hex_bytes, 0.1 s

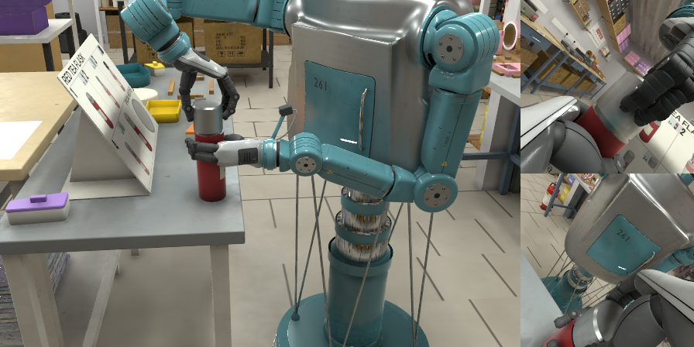R -105 351 1007, 0 100 0, 94 0 33, 51, tips 16 13 125, 22 79 125, 4 79 125. L -126 419 1029, -78 1 63, 63 1 78, 18, tips 17 -33 122, 21 -73 124, 4 -59 123. Base. Camera 537, 0 43 90, 100 0 0

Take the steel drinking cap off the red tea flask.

8018017DC800800800A088008008008008008008008008007FA8047FE800800800F64800800800800800800800800800800800800
